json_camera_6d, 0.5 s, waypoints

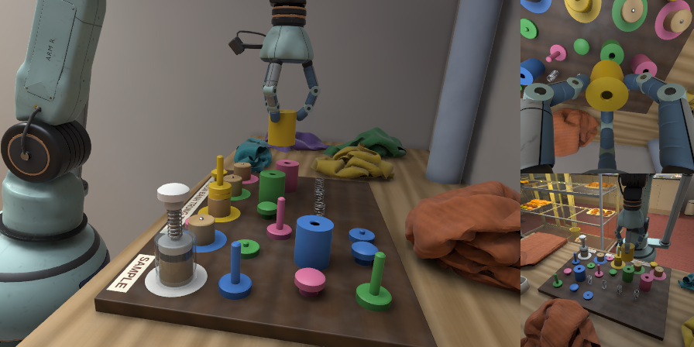R 43 -114 652, -4 95 31, 48 -26 84, 46, tips 0 -32 146, 28 15 147, -26 15 146. Base. Camera 297, 4 -95 -31
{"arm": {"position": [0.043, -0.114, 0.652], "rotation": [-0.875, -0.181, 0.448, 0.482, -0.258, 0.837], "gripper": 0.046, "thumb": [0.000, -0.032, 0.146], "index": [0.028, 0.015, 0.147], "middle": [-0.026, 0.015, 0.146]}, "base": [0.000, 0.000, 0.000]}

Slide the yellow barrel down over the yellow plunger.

{"arm": {"position": [-0.068, -0.094, 0.601], "rotation": [-0.875, -0.186, 0.447, 0.482, -0.251, 0.839], "gripper": 0.033, "thumb": [0.000, -0.022, 0.144], "index": [0.014, 0.008, 0.142], "middle": [-0.013, 0.007, 0.141]}, "base": [0.000, 0.000, 0.000]}
